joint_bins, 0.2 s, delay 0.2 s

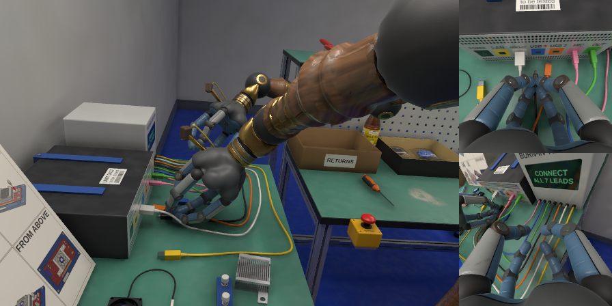R joints 98 43 -90 101 85 -57 109, 672 -433 59, 63 54 -56, -18 -59 -78, 36, tips 0 -28 179, 28 0 179, 0 27 179, -27 0 179. L joints 1 82 -118 89 -145 66 60, 738 -175 27, 65 -8 -75, 44 -77 46, 9, tips 0 13 179, 13 0 179, -1 -15 180, -15 -1 180. Torso joints 342. Camera 745 492 454, -15 -91 -39, -99 13 8

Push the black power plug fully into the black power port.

128 128 128 128 128 128 128 47 128 128 128 128 128 128 128 128 128 128 128 128 128 129 129 129 129 129 128 0 128 128 128 128 128 128 128 129 128 129 128 127 128
